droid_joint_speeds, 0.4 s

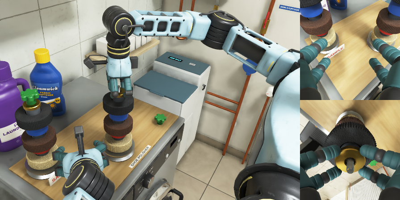R joints 100 22 -88 79 -82 97 -78, 519 -74 234, 0 0 -100, 71 -70 0, 24, tips 19 -20 109, 19 21 109, -19 21 109, -19 -21 109. L joints 81 73 -99 133 -147 27 -39, 492 120 174, 66 -56 -50, -64 -77 0, 70, tips 19 43 131, 19 -43 131, -19 -43 131, -19 43 131. Torso joints 732. Base. Camera 130 452 678, 39 -72 -57, -85 -51 7

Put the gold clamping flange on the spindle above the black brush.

[0.00, -0.01, 0.00, -0.01, 0.00, 0.00, 0.00, 0.32, 0.000, -0.093, 0.057, 0.000, 0.093, 0.063, 0.000, 0.091, 0.063, 0.000, -0.092, 0.063, 0.00, 0.00, 0.00, 0.00, 0.00, 0.00, 0.00, 0.38, 0.000, 0.000, 0.000, 0.000, 0.000, 0.000, 0.000, 0.000, 0.000, 0.000, 0.000, 0.000, 0.000, 0.000, 0.000, 0.000]
